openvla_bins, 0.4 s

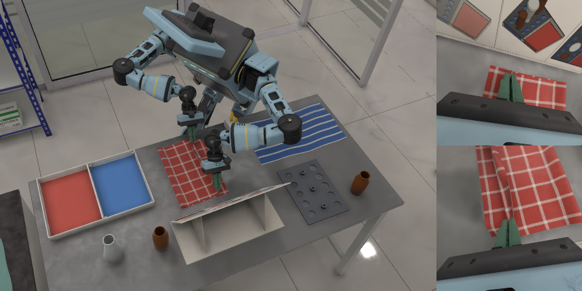R -117 -28 1898, 8 96 28, -91 19 -36, 3. L -2 173 1745, 8 96 27, -91 18 -37, 3. Base. Camera 2361, 4 -62 -79

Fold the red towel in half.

130 129 130 129 127 129 12 130 128 130 127 126 128 11 128 128 128
